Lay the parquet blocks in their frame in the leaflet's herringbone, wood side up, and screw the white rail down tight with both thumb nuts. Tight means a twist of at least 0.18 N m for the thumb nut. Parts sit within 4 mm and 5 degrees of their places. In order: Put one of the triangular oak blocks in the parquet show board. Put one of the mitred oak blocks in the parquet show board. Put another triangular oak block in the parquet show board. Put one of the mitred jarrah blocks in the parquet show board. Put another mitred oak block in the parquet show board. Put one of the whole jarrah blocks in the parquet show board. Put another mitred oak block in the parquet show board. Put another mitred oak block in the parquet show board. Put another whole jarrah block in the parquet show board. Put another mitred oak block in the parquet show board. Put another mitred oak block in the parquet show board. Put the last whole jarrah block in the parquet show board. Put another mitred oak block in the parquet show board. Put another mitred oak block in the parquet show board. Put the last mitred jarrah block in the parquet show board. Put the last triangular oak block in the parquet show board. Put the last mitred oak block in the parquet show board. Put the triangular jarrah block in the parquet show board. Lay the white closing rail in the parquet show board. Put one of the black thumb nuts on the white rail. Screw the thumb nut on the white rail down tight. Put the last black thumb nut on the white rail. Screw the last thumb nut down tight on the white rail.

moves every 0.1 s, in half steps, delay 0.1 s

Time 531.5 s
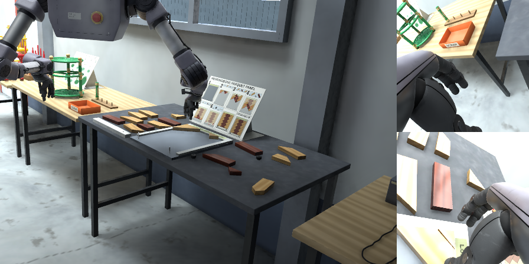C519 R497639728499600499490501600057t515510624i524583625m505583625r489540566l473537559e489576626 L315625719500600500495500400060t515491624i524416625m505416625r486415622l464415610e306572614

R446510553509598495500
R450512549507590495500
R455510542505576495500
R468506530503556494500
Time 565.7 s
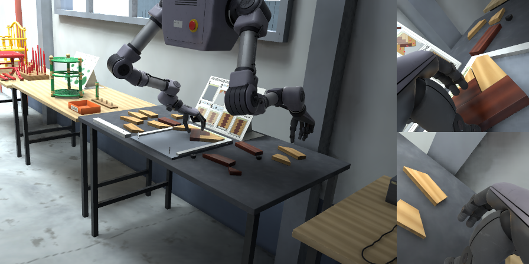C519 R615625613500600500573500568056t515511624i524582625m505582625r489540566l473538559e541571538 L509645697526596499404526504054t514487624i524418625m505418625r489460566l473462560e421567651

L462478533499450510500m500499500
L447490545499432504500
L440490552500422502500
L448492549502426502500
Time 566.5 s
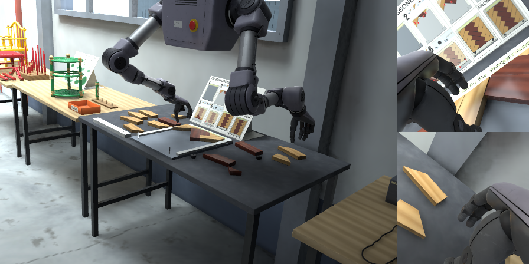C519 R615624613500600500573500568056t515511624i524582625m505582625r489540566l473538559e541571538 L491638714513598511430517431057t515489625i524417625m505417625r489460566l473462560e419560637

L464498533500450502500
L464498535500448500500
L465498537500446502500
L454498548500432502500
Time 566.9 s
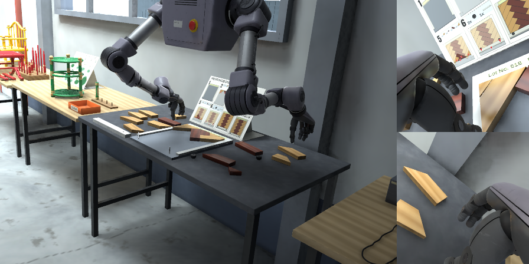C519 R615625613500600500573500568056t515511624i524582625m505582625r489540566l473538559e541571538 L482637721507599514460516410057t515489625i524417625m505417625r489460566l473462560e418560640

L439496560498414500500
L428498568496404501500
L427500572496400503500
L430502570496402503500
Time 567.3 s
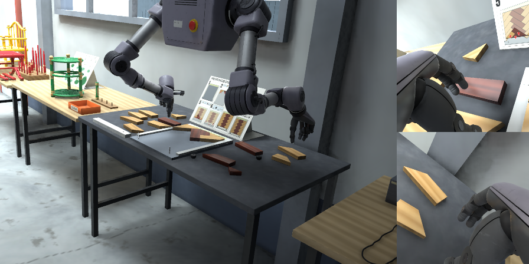C519 R615624613500600500573500568056t515511624i524582625m505582625r489540566l473538559e541571538 L469637734499599514520514403057t515489625i524417625m505417625r489460566l473462560e421567650

L428502570496400501500
L427504570496400501500
L427506572496402501500
L429508572496402501500
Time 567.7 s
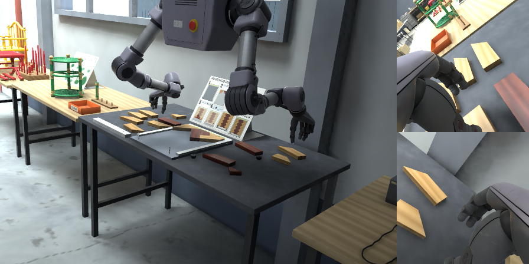C519 R615624613500600500573500568056t515511624i524582625m505582625r489540566l473538559e541571538 L453637749492599508580511441057t515489625i524417625m505417625r489460566l473462560e424573675

L427508570496402499500
L427510570496404499500
L425512570498402498500
L434510563498412498500
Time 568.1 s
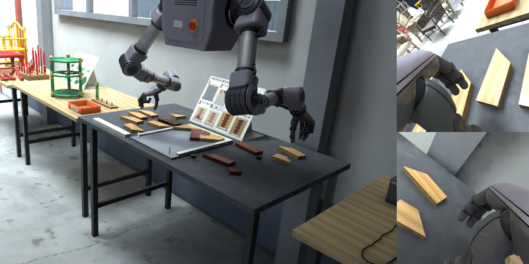C519 R615624613500600500573500568056t515511624i524582625m505582625r489540566l473538559e541571538 L437640764491600500599509509057t515489625i524417625m505417625r489460566l473462560e428569702

L441508556498422498500
L457508540500440498500
L471506528502460498500
L484504514500480500500
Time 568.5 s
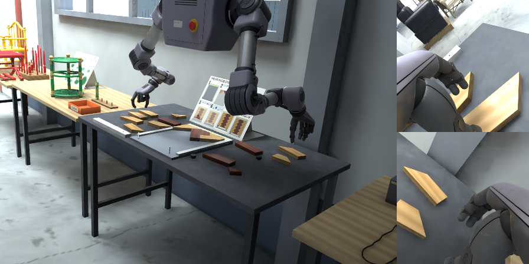C519 R615624614500600500573500568056t515511624i524582625m505582625r489540566l473538559e541571538 L426642774494600496581507558057t515489625i524417625m505417625r489460566l473462560e437566717

hold
L502500500500500500500
hold
hold
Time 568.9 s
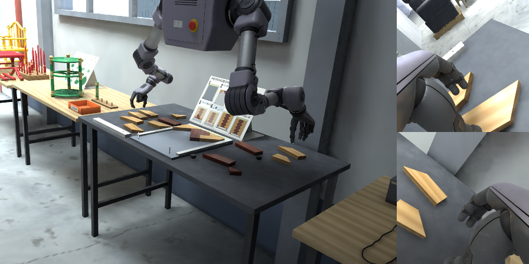C519 R615624613500600500573500568056t515511624i524582625m505582625r489540566l473538559e541571538 L425642776495600496578507562057t515489625i524417625m505417625r489460566l473462560e438565718

L498520502
L499540504
L503546504
L503544504502500502500
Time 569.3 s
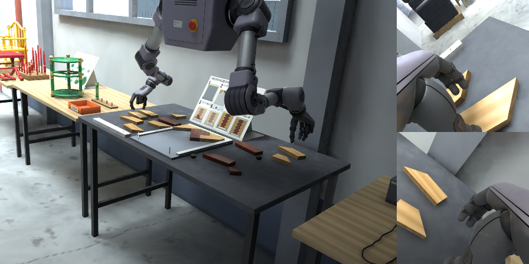C519 R615624613500600500573500568056t515511624i524582625m505582625r489540566l473538559e541572538 L425647776495600495578507562057t515489625i524417625m505417625r489460566l473462560e446568720

L502538502
L500532500t500498500i500502500m500502500
L500522500t500497500i500501500
L500512500t500492499i500504500m500504499r500500499l500500498
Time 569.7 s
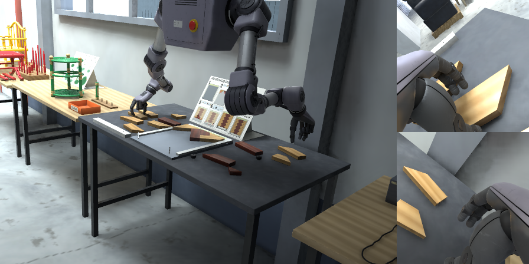C519 R615624613500600500573500568056t515511624i524582625m505582625r489540566l473538559e541572538 L425655776495600496578507562055t515488625i524418625m505418625r489460566l473462560e455569722

L500506500t500498500i500503500m500503500r500500501l500501500
Li500505500m500505500r500500501
Lt500502500i500505500l500500501
Lt500499500i500501500m500501500
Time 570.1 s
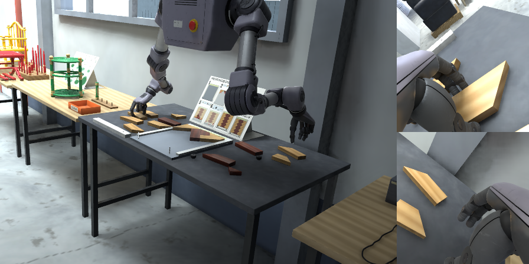C519 R615624613500600500573500568056t515511624i524582625m505582625r489540566l473538559e541571538 L425656776494600496578507562048t515486624i523422625m505423625r489460566l473463559e456569723

Lt500491499i500502499m500502499r500500498l500499499
Lt501483498i500505499m500505499r500500497l500500497
Lt501480497i499508499m500508498r500500497
Lt501483497r500500497l500500498
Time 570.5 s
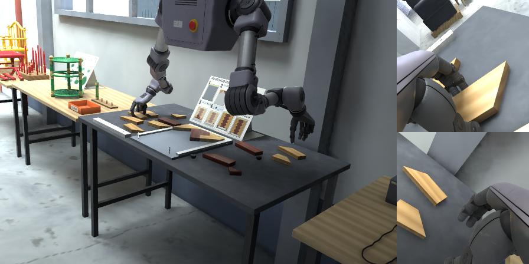C519 R615624613500600500573500568056t515511624i524582625m505582625r489540566l473538559e541571538 L425656776494600496578507562045t515483624i523423625m505423625r489460564l473462557e456569723

L500490500t501482497i499511499m500511498r500500497l500500498
L500478500r500500497l500500498
L496462501r500500497l500500498
L500450500500504500500t502481496r500499497l500499498
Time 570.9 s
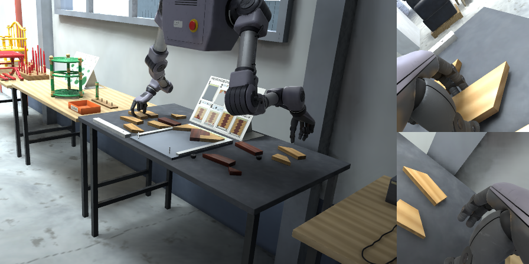C519 R615624613500600500573500568056t515511624i524582625m505582625r489540566l473538559e541571538 L425653776494600496578507562044t515483624i523424625m505424625r489460560l473462555e449569720

L517456488498524500500
L535474471498548500500i499509498m500509497r500499498l500499498
L555484455498570498500
L566484449498586498500
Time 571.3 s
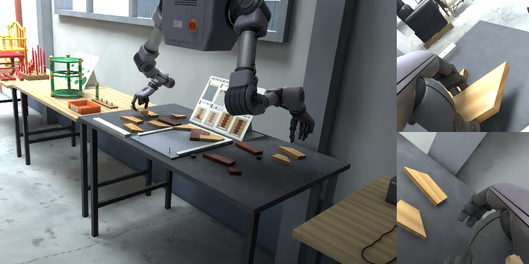C519 R615624613500600500573500568056t515511624i524582625m505582625r489540566l473538559e541571538 L430645773493600498591508541044t515483624i523424625m505424625r488458557l473461553e435570708

L568484447500594500500r500499499l500499499
L570486446500598500500
L569490444500596498500
L570494446500594498500
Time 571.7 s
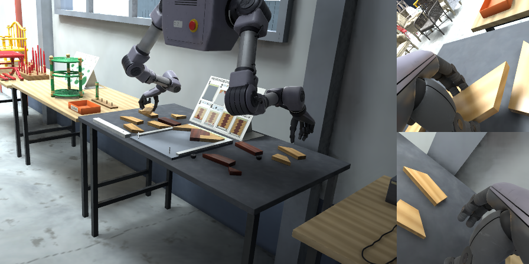C519 R615624613500600500573500568056t515511624i524582625m505582625r489540566l473538559e541572538 L445642761493600502596508474044t515483624i523424625m505424625r488457556l472460551e426573687

L570496446500596500500
L568500449500596500500
L560504454500584498500
L553504461500574498500
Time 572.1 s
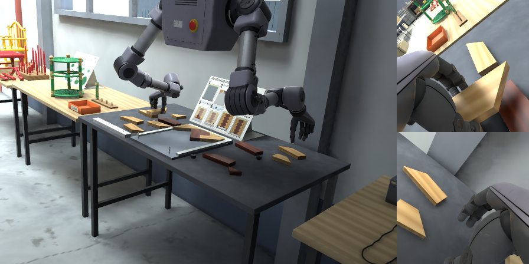C519 R615624613500600500573500568056t515511624i524582625m505582625r489540566l473538559e541572538 L459641750495600505557507418044t515483624i523424625m505424625r488457556l472460551e422571667

L539504471502556498500
L526504480502538498500
L513504490500518500500
L506502497500506500500
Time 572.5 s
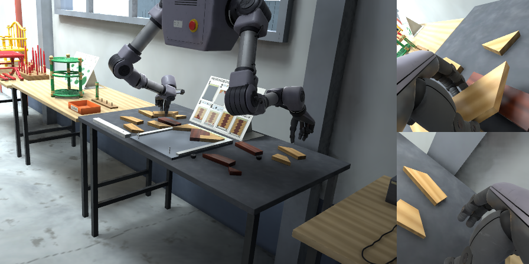C519 R615624613500600500573500568056t515511624i524582625m505582625r489540566l473538559e541571538 L467642745498600507525507403044t515483624i523424625m505424625r488457556l472460551e420569661

hold
hold
hold
hold
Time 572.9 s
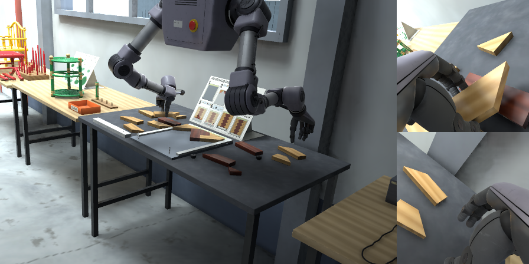C519 R615624613500600500573500568056t515511624i524582625m505582625r489540566l473538559e541571538 L467642744498600507524508403044t515483624i523424625m505424625r488457556l472460551e420569661

B499498499
B495492495
B489482490
B484472485
B479463480
